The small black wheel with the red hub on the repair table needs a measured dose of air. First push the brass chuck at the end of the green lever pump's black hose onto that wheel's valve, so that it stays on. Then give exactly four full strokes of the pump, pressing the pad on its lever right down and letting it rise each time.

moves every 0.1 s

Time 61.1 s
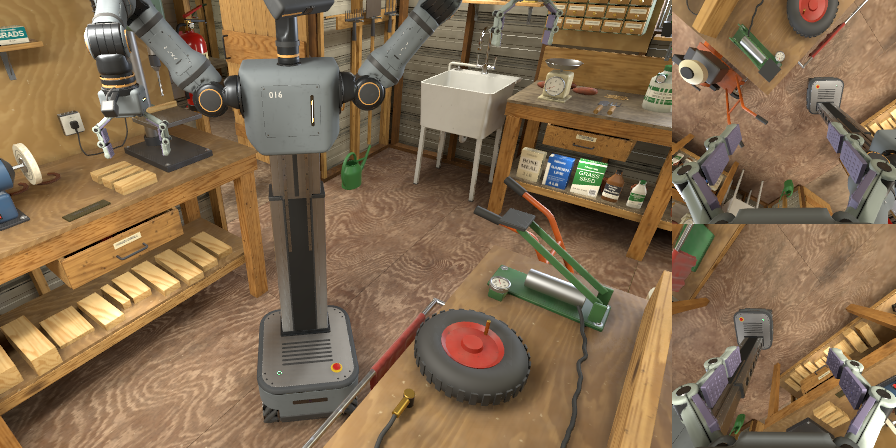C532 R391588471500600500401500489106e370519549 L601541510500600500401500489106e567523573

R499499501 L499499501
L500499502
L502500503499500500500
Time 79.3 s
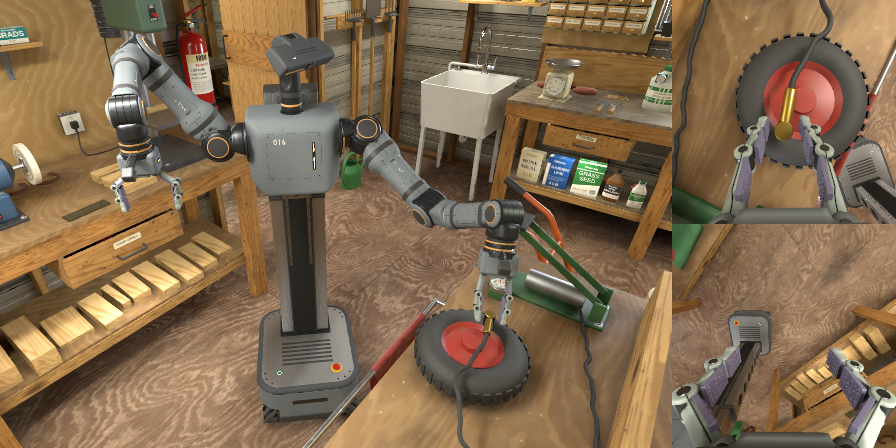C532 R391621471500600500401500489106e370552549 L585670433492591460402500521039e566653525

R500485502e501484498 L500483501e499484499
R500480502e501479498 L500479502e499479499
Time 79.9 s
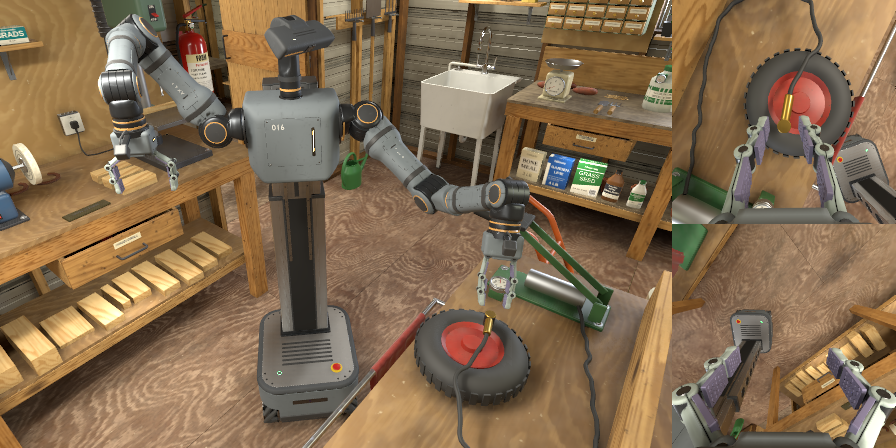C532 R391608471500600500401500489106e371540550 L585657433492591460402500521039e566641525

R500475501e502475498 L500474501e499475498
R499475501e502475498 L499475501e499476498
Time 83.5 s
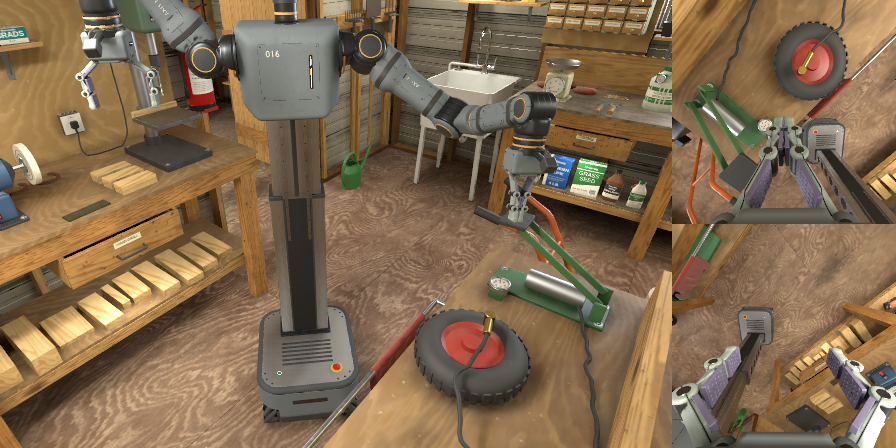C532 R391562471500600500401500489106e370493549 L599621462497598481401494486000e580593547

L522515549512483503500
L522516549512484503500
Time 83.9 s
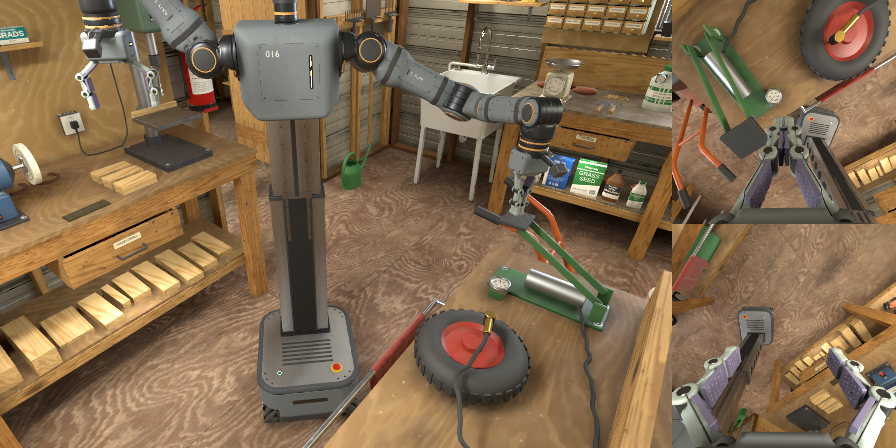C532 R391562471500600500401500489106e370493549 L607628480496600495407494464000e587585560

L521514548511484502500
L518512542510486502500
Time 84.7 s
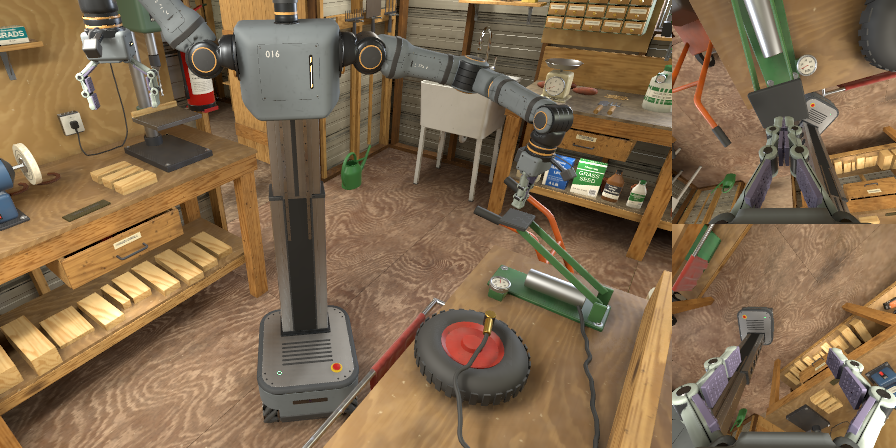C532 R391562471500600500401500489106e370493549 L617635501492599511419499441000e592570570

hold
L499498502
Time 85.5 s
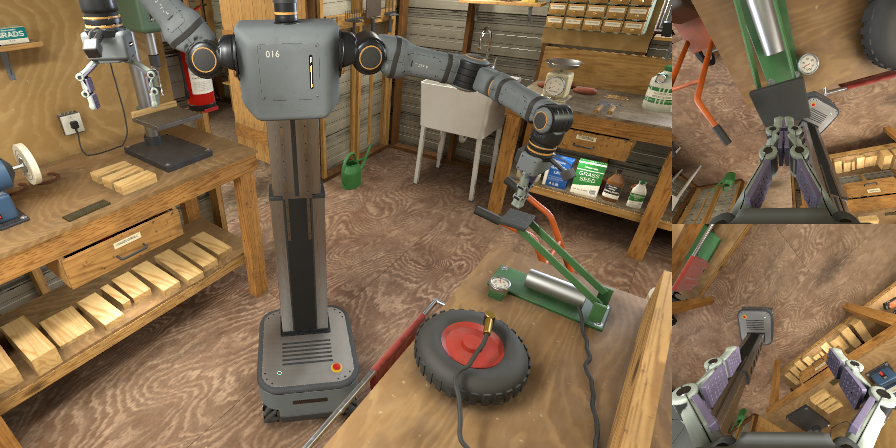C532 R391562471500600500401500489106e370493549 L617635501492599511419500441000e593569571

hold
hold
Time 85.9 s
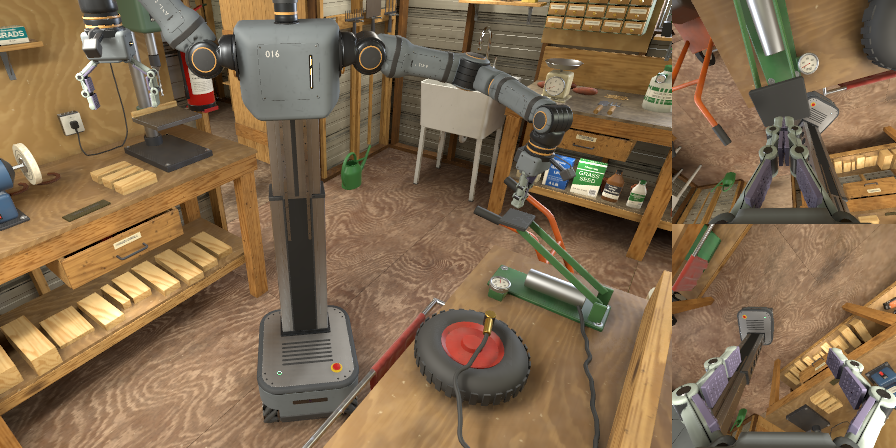C532 R391562471500600500401500489106e370493549 L618635502492599511419500441000e593568571

L504518498503500502500
L497523499
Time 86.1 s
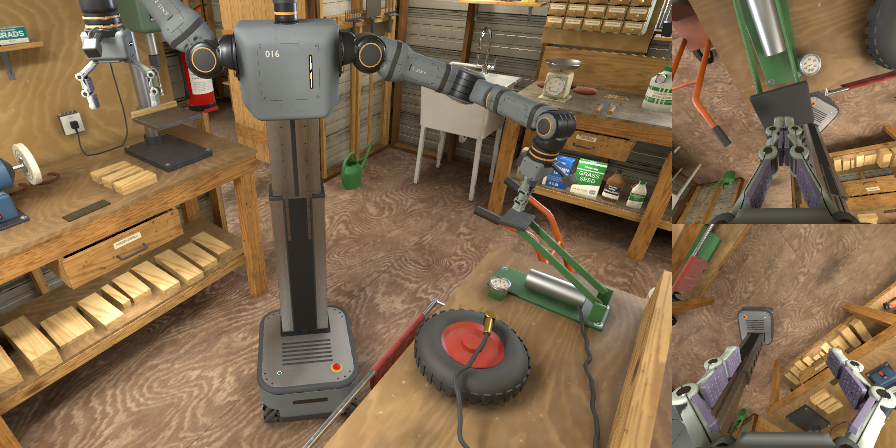C532 R391562471500600500401500489106e370493549 L619639501489599513419499441000e591577568

L491524504502500501500
L486530511
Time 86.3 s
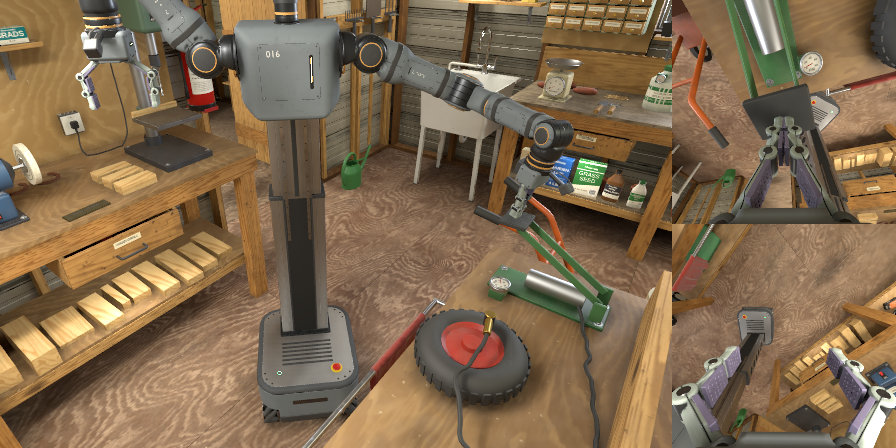C532 R391562471500600500401500489106e370493549 L617644502489598514419500441000e589581567

L482538515
L481544516
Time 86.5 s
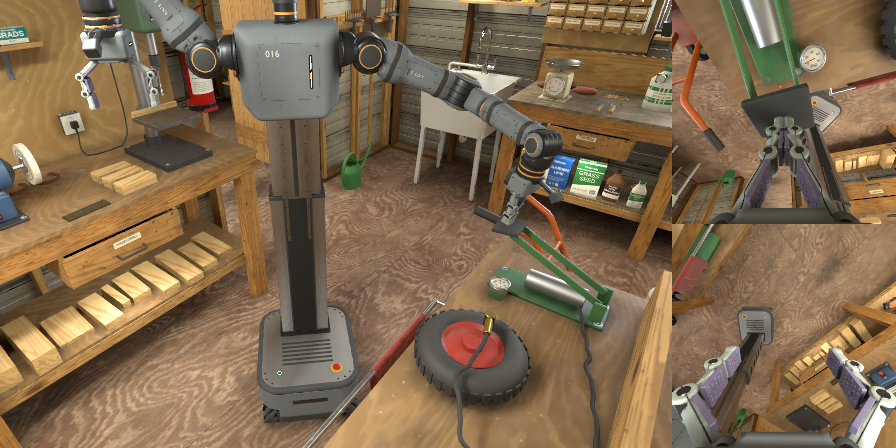C532 R391562471500600500401500489106e370493549 L614652504490598514419500441000e589582570

L484546513
L488543510
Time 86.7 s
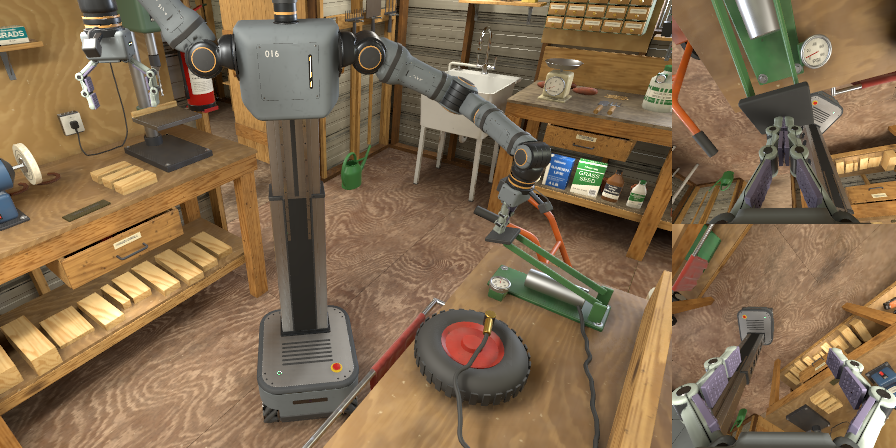C532 R391562472500600500401500489106e370493549 L611660507490598514419500441000e587585572

L491539507
L493533505
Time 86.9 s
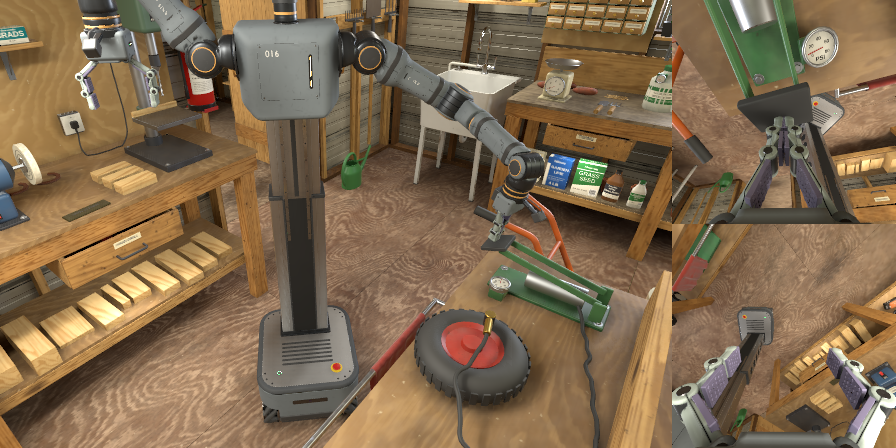C532 R391562471500600500401500489106e370493549 L609667508489598514419500441000e585590572

L495528504
L497522503
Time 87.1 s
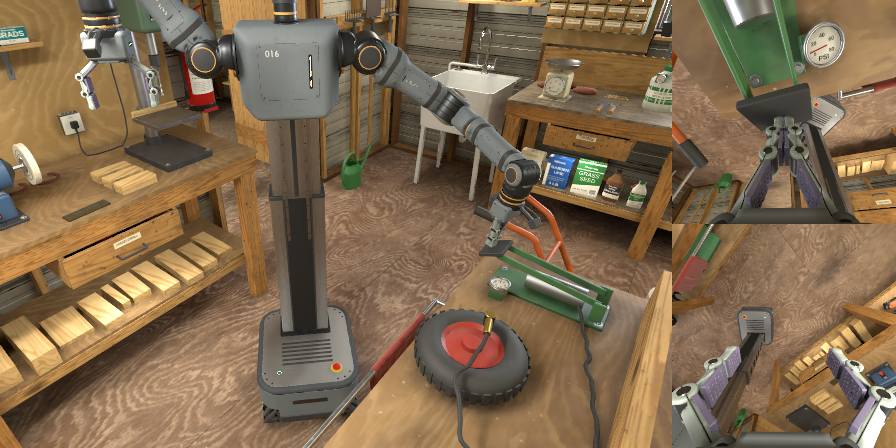C532 R391562471500600500401500489106e370493549 L609672508489598514419500441000e583594572

L498517503
L499514502
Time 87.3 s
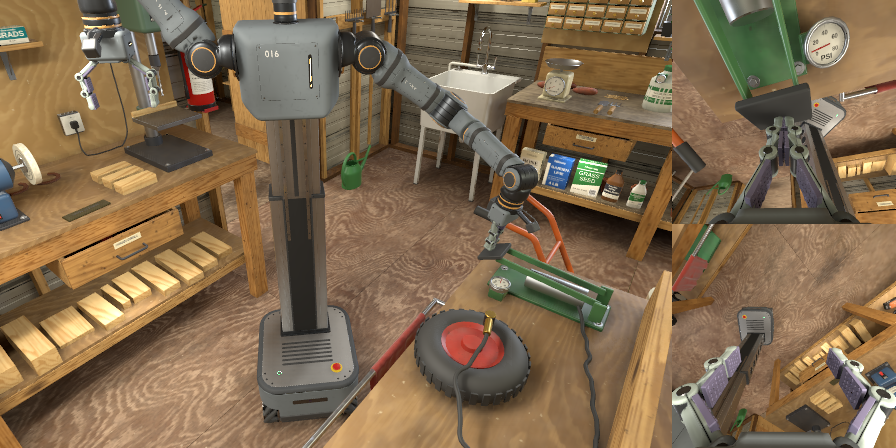C532 R391562471500600500401500489106e370493549 L608675509489598514419500441000e581596571

L499512502
L500510501
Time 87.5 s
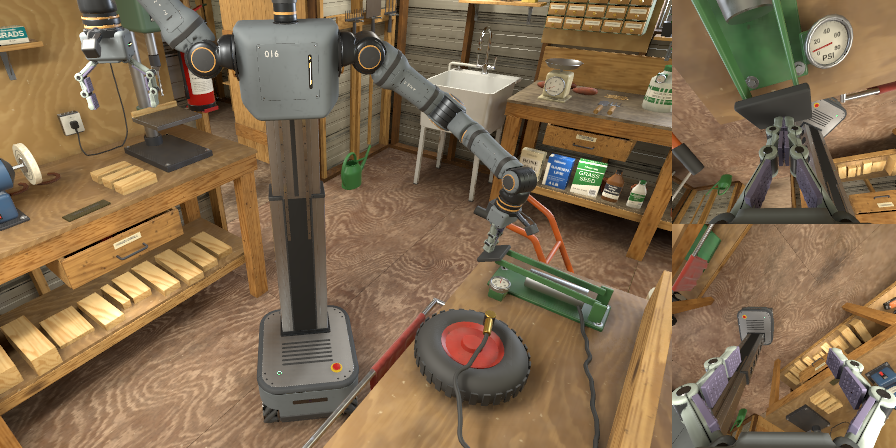C532 R391562471500600500401500489106e370493549 L608676509490598514419500441000e580597571

L500509501
hold
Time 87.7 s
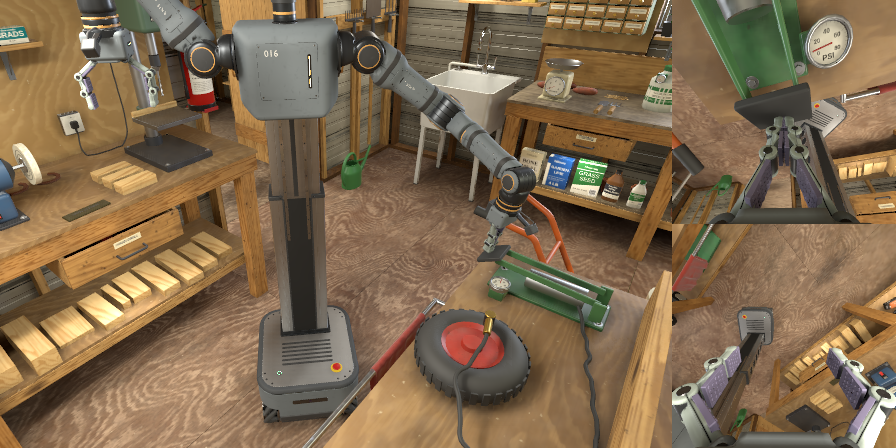C532 R390562472500600500401500489106e370493549 L608676509490599514419500441000e580598571

hold
hold
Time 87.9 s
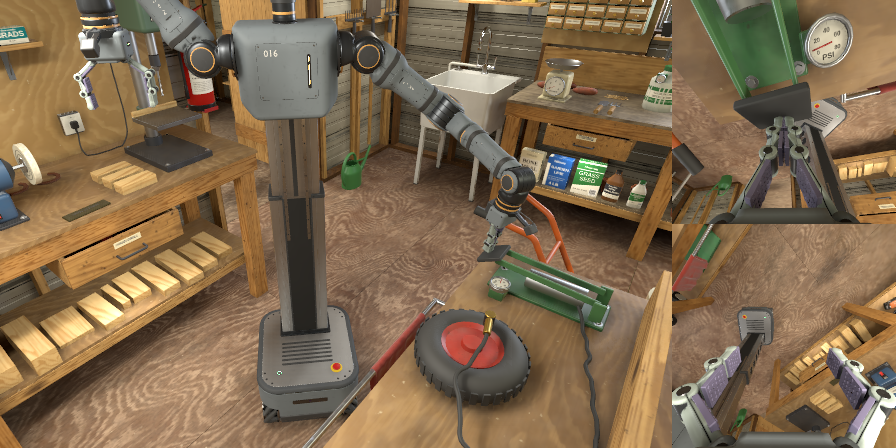C532 R390562472500600500401500489106e370493549 L608676509490599514419500441000e580598571

hold
hold
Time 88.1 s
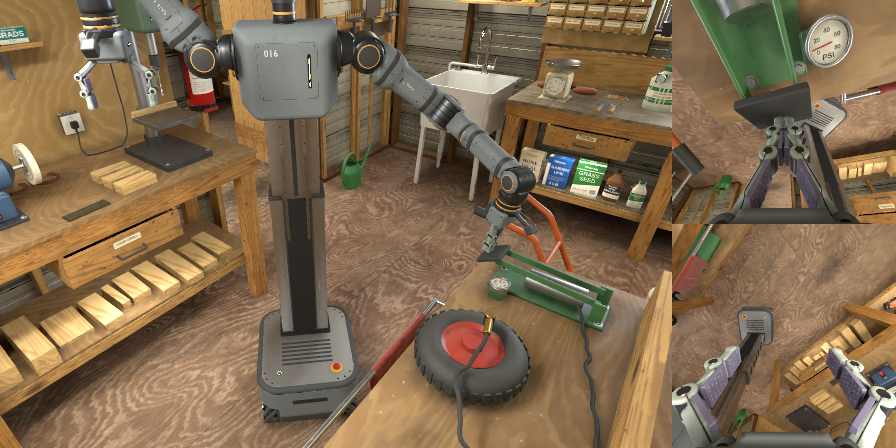C532 R390562472500600500401500489106e370493549 L608676509490598514419500441000e580598571

L502496500
L504483499
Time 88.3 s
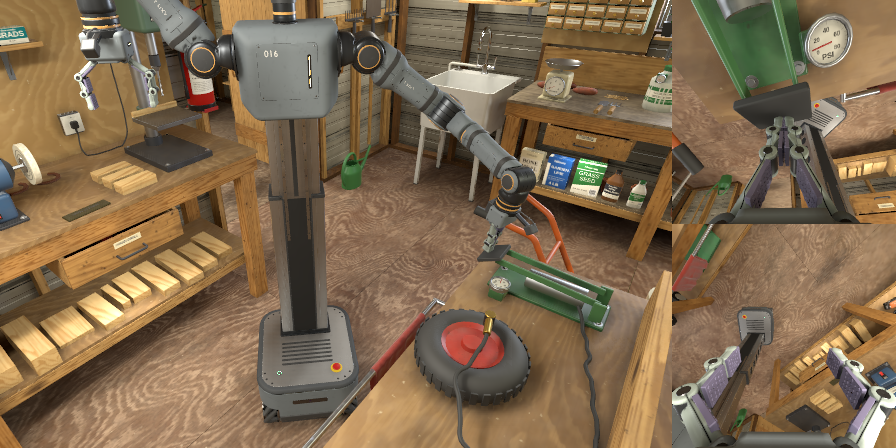C532 R390562471500600500401500489106e370493549 L608675509490598514419500441000e580597571

L507466496
L510455494
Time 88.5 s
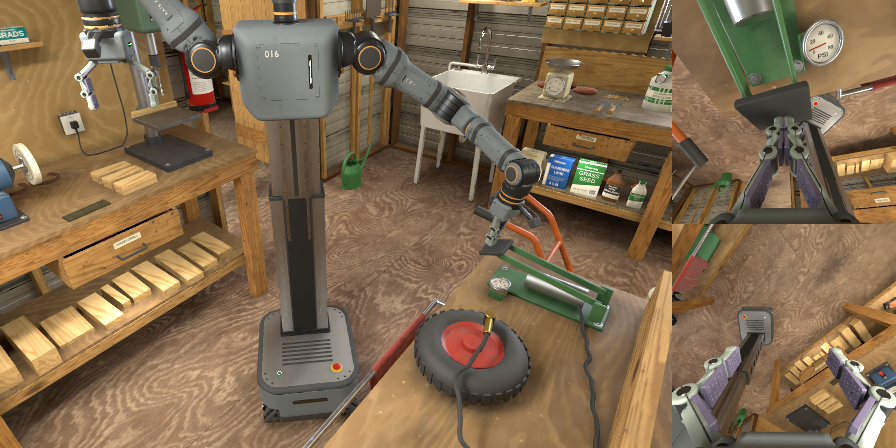C532 R391562471500600500401500489106e370493549 L609668508489598514419500441000e583593572

L513450491
L516450489
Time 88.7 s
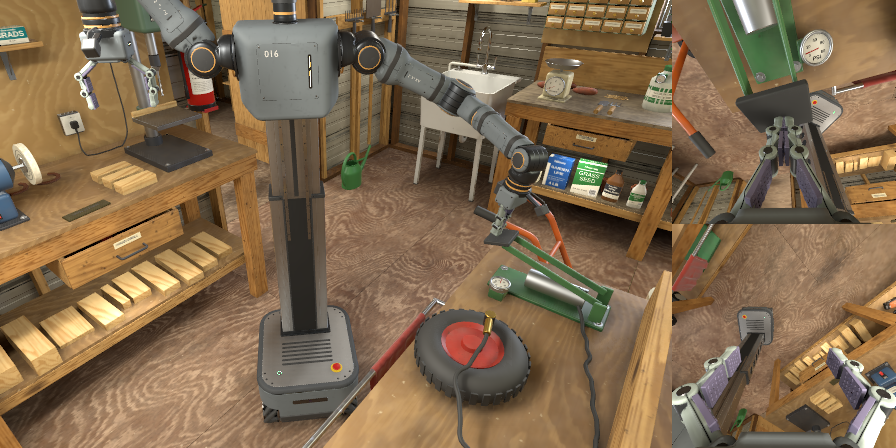C532 R390562472500600500401500489106e370493549 L611658506489598514419500441000e586587572

L518452487
L519455486
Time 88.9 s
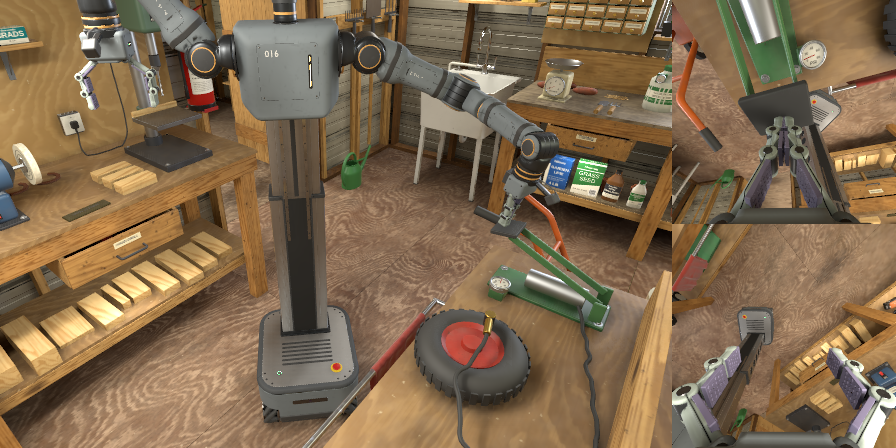C532 R391562471500600500401500489106e370493549 L614649504489598514419500441000e588583570

L518462488
L514472491
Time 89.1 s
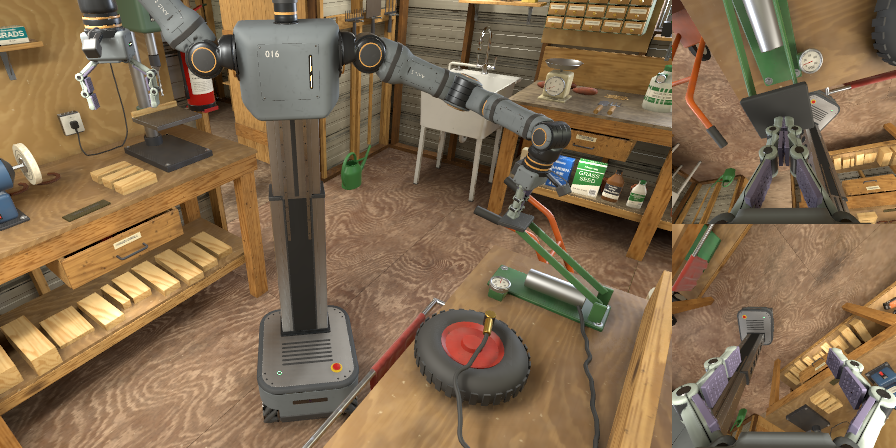C532 R391562471500600500401500489106e370493549 L617642501489598514419499441000e589582567

L504491498
L494509505
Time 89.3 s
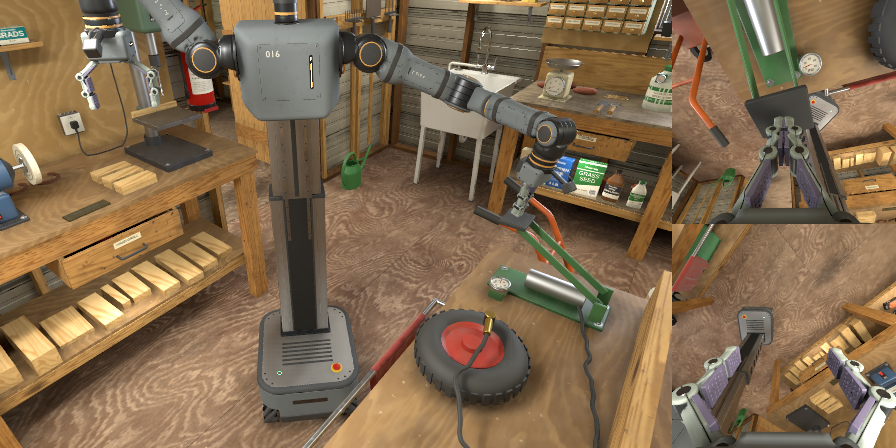C532 R391562471500600500401500489106e370493549 L618642501489598514419499441000e589582566

L487526512
L483537515
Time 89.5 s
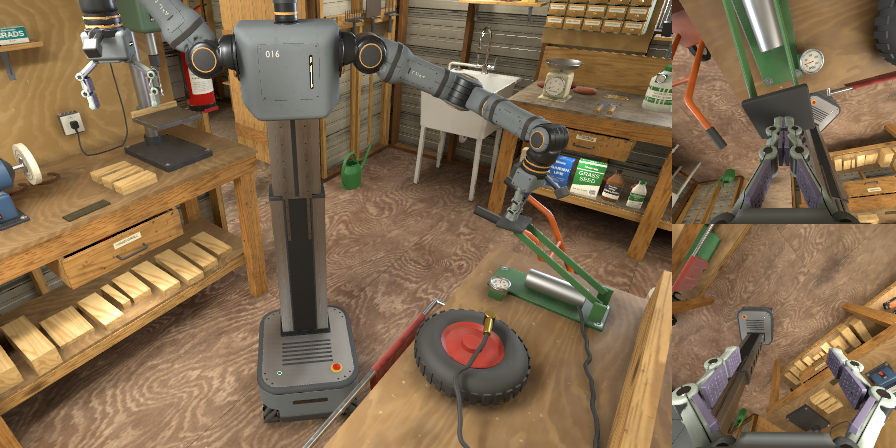C532 R391562471500600500401500489106e370493549 L615647503489598514419500441000e589582568

L482544515
L484546513
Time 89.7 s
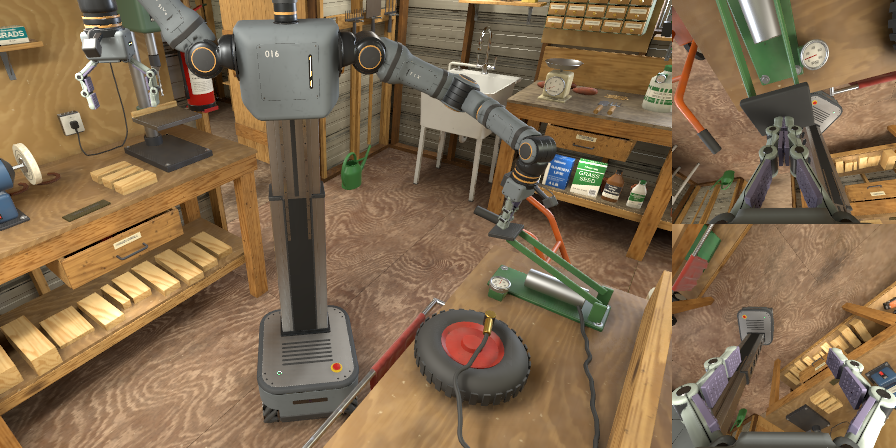C532 R391562472500600500401500489106e370493549 L612656506490598514419500441000e588583571

L488543510
L491540508
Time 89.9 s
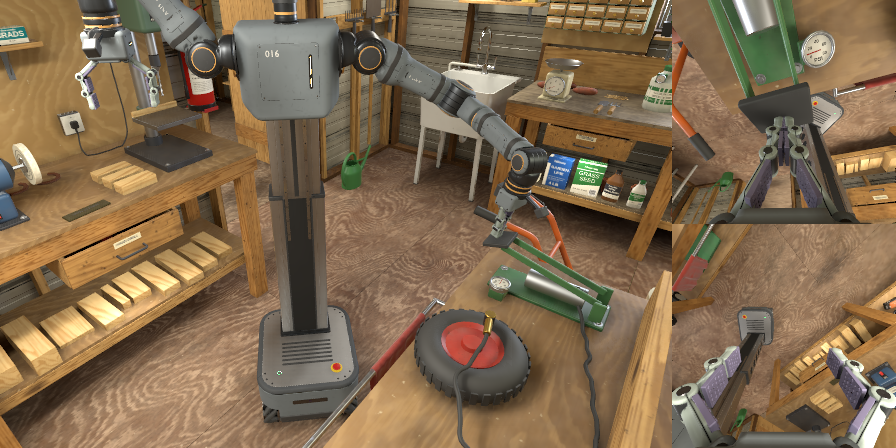C532 R391562471500600500401500489106e370493549 L610664507489598514419500441000e586588572

L493533506
L495527504
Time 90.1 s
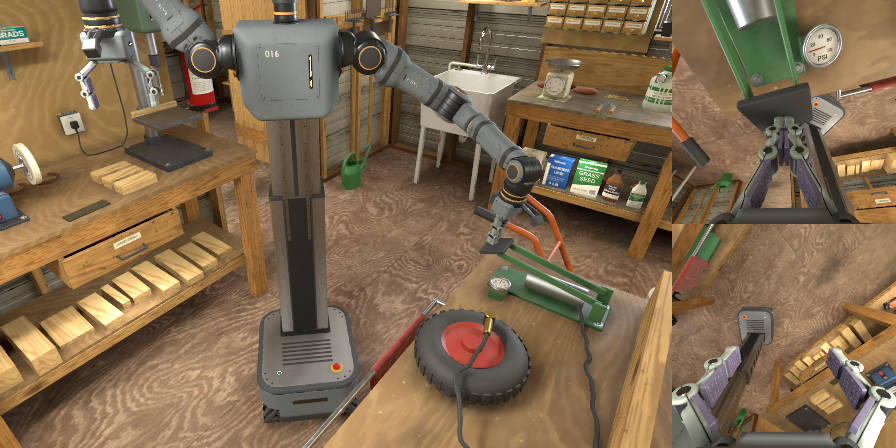C532 R391562471500600500401500489106e370493549 L609670508490598514419500441000e584592572

L497521503
L498518502
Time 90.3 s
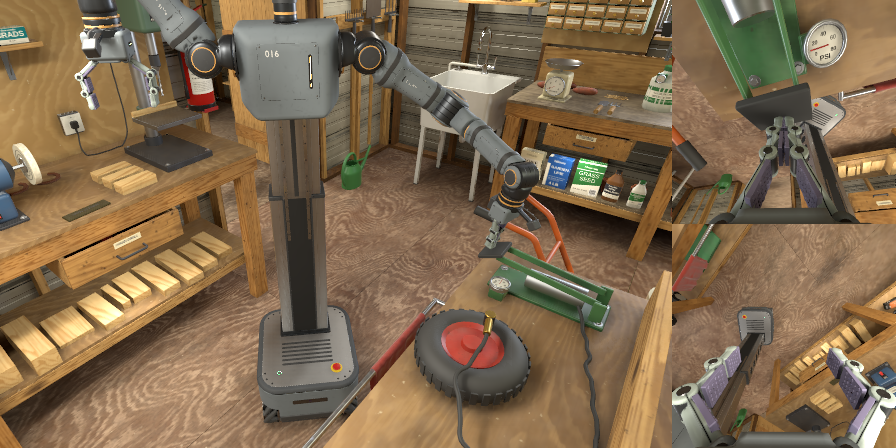C532 R391562471500600500401500489106e370493549 L608673508489598514419500441000e582595572

L499514502
L499512501
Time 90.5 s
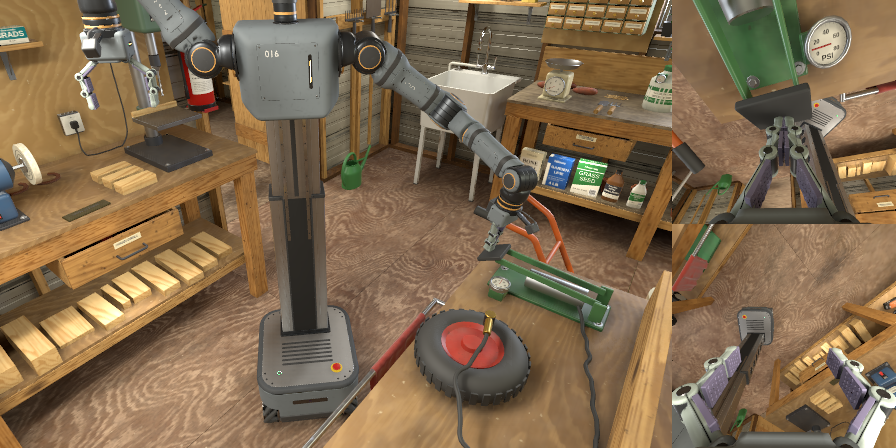C532 R391562471500600500401500489106e370493549 L608675509489598514419500441000e581597571

L500510501
L500509501
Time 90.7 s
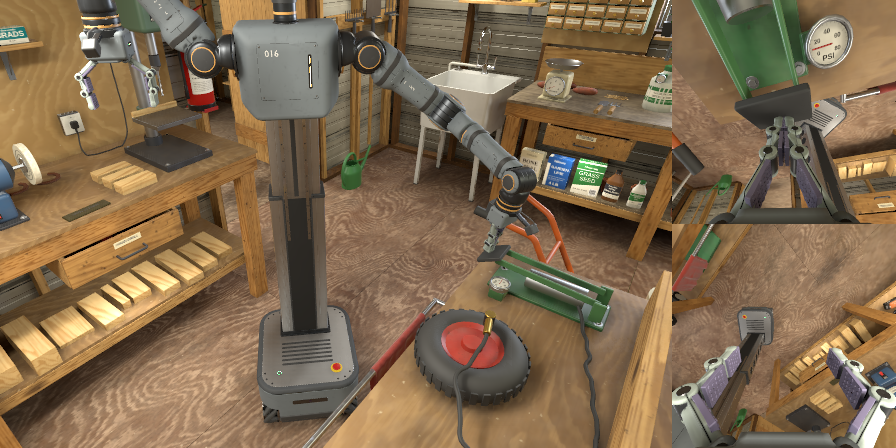C532 R390562472500600500401500489106e370493549 L608676509490598514419500441000e580597571

L500509501
hold
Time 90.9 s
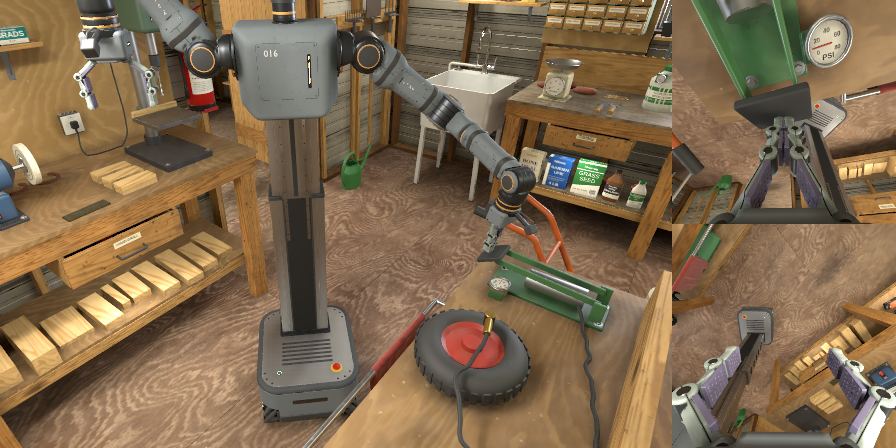C532 R390562472500600500401500489106e370493549 L608676509490599514419500441000e580598571

hold
hold
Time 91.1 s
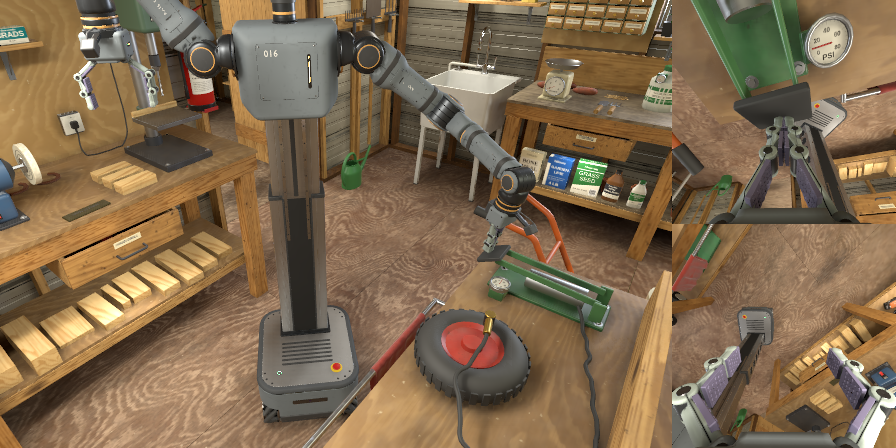C532 R390562472500600500401500489106e370493549 L608676509490598514419500441000e580598571

L503497500
L504483499
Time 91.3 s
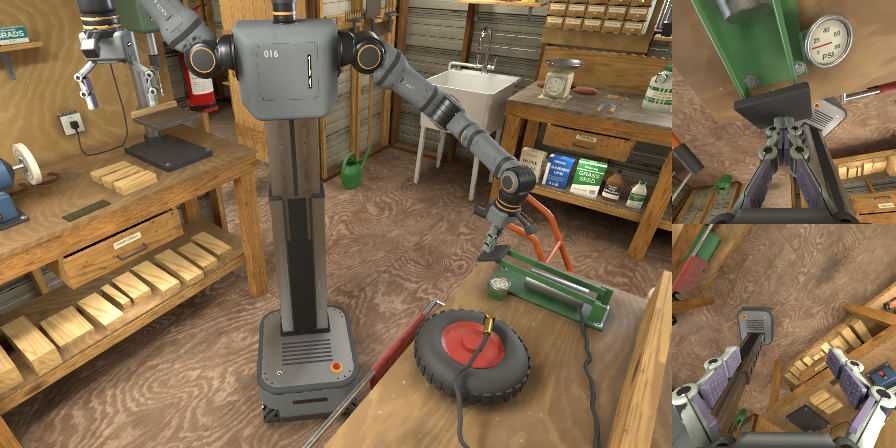C532 R390562471500600500401500489106e370493549 L608675509489598514419500441000e580598571

L507466496
L510454494
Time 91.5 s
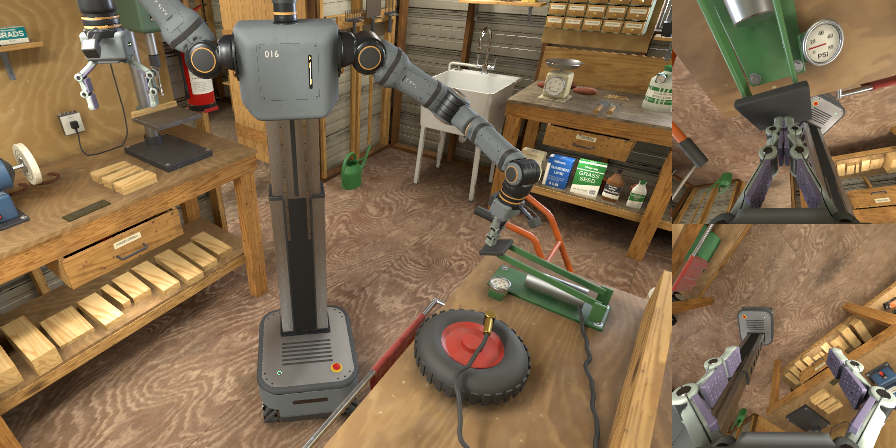C532 R391562471500600500401500489106e370493549 L609668508489598514419500441000e583593572

L513449491
L516450489
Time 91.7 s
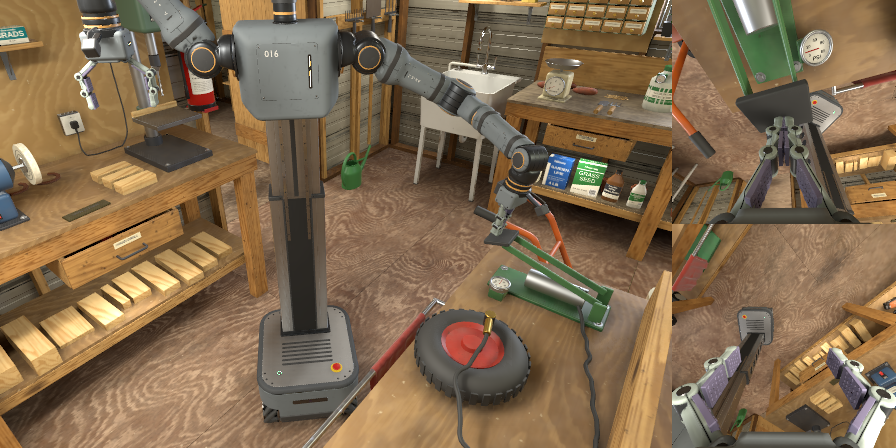C532 R390562472500600500401500489106e370493549 L611658506489598514419500441000e587587572

L518453487
L519456486
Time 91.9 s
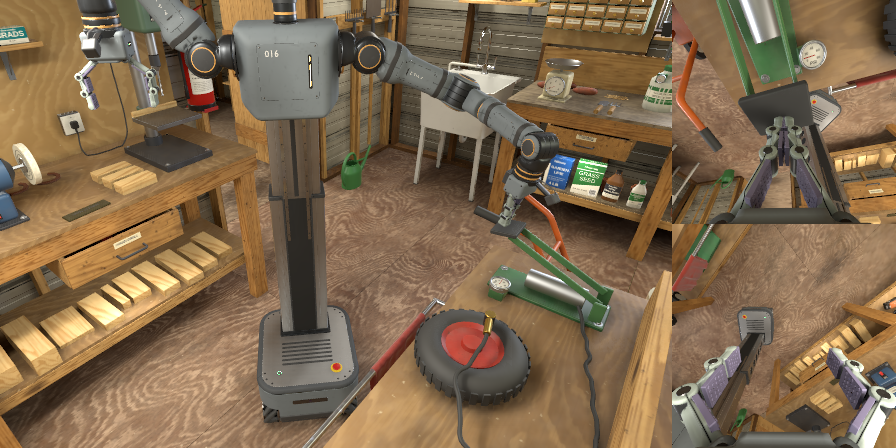C532 R391562471500600500401500489106e370493549 L614649504489598514419500441000e588583570

L518462487
L514471491
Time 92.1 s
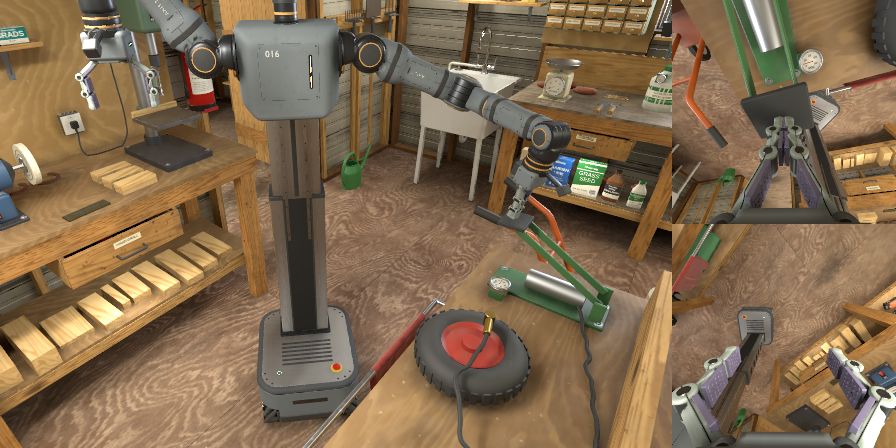C532 R391562471500600500401500489106e370493549 L617643501489598514419499441000e589582567

L505490498
L495509506
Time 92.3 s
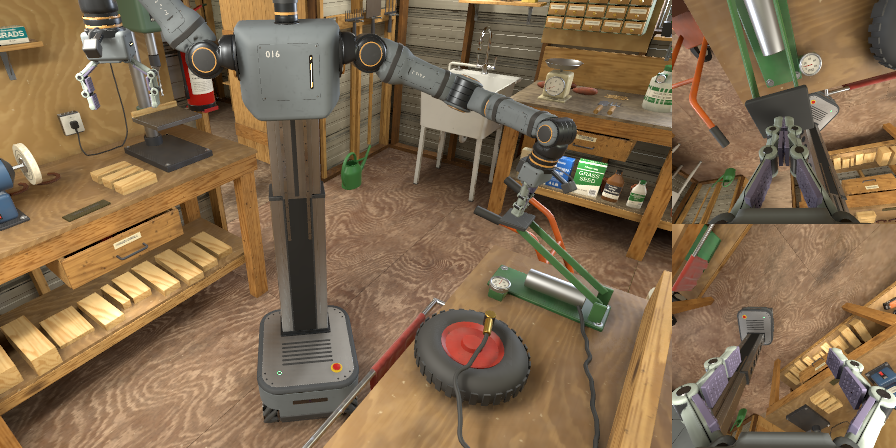C532 R391562471500600500401500489106e370493549 L618642501489598514419499441000e589582566

L486527512
L482537515
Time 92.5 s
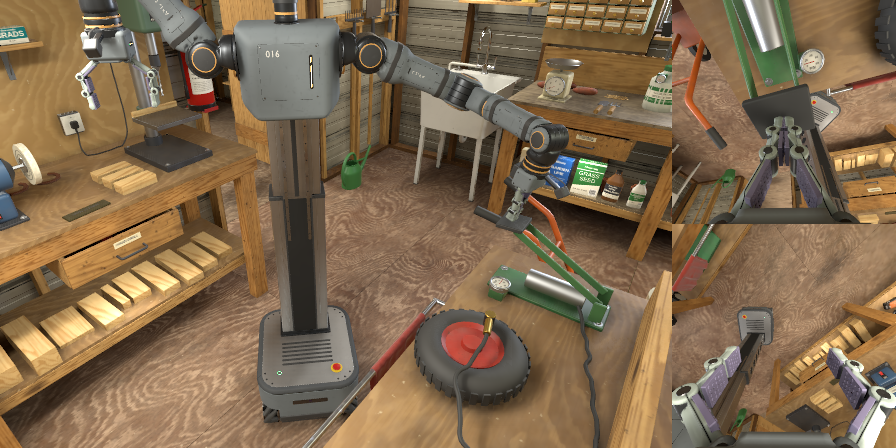C532 R391562471500600500401500489106e370493549 L616648503489598514419500441000e589582568

L482544515
L484546513
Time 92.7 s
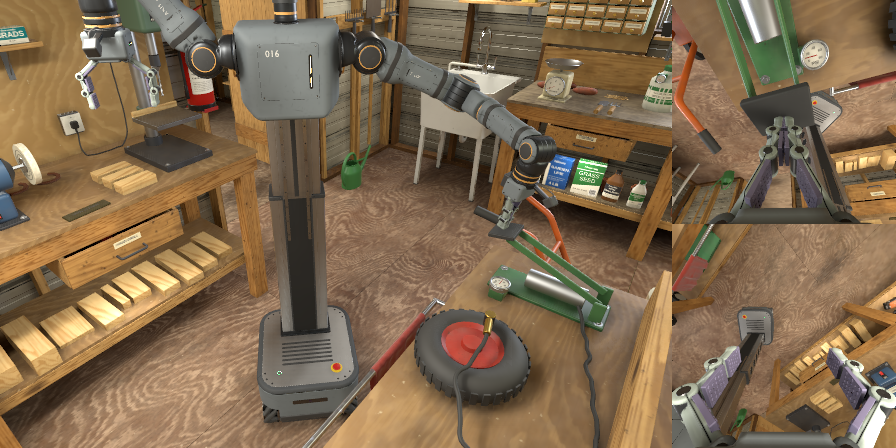C532 R391562472500600500401500489106e370493549 L612656506490598514419500441000e588583571

L488543510
L491539507
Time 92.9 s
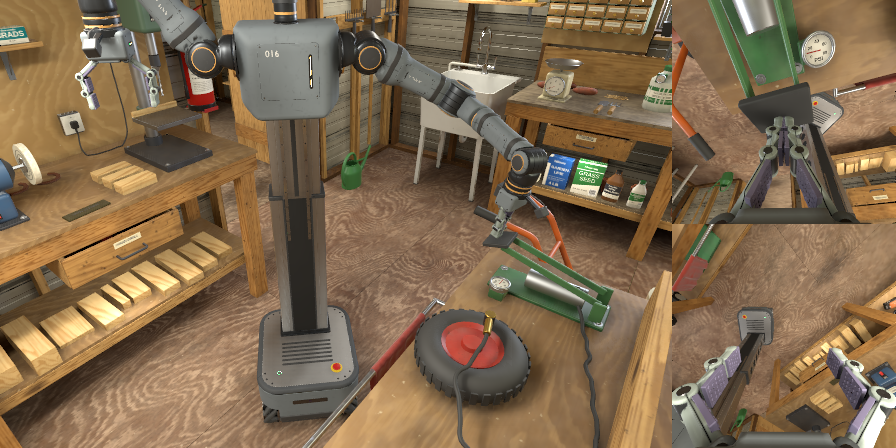C532 R391562471500600500401500489106e370493549 L610664507489598514419500441000e586588572

L493533505
L495528504
